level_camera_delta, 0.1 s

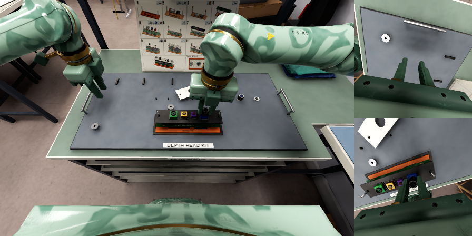R 89 349 246, 0 100 -1, 99 0 -11, 21. L -261 346 326, -1 100 0, 2 0 100, 29. Base. Head 0 58. Camera 453, 0 85 53, 100 0 0

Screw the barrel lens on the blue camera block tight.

R500501501500546500497 L500500500 B500500500 E500499
